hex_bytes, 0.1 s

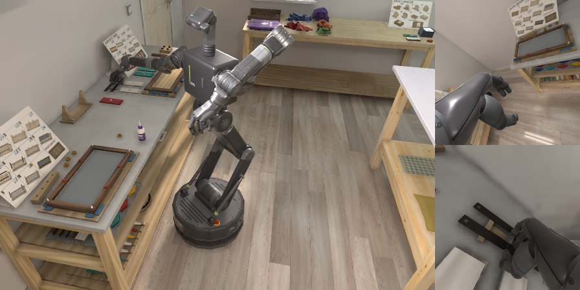R -713 1113 2114, 0 100 0, -99 0 17, 7, tips 17 31 107, 18 61 108, 6 44 66, -10 37 61, -21 40 53. L -51 757 1062, 0 100 0, 93 0 37, 46, tips 15 -16 124, 24 -77 125, 6 -77 125, -10 -40 66, -22 -39 60. Base. Camera 1119, 1 62 79, 100 -1 0

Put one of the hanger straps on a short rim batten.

8028057A6800800800FFF800800800800800800800800800800800800800800800800800800800800800855800800800800800800800800800800800800800800800800800800
